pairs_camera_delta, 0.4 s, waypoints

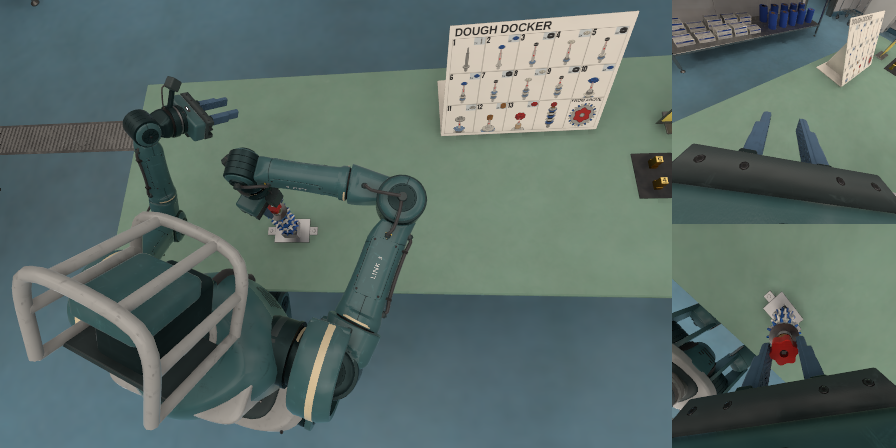R -149 -42 953, 13 30 94, 47 -86 21, 34. L -263 -281 975, 70 -38 61, 65 70 -30, 36. Base. Camera 1074, -13 -30 -94

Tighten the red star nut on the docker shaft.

R: position x=+0 y=+1 z=+1 rotation rx=+6.3 ry=+15.9 rz=+49.7 grip=-34 | L: position x=+0 y=+0 z=+0
